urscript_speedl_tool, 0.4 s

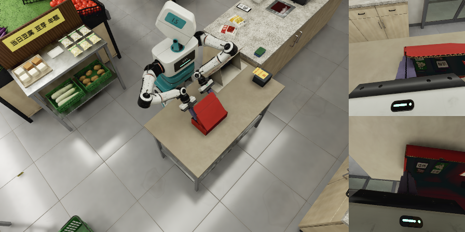R 50 1541 814, 41 80 -44, 75 -2 66, 2. L 218 1533 957, 55 59 -59, -71 -5 -71, 2. Base. Camera 1664, -7 88 48, 100 8 0

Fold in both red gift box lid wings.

speedl(in_tool([0.019, -0.003, -0.038, 0.01, 0.26, -0.03]), a=5) # right
rq_move(214) # right
speedl(in_tool([0.000, 0.000, 0.000, 0.00, 0.01, 0.00]), a=5) # left
rq_move(255) # left
set_base([0.000, 0.000, 0.000])
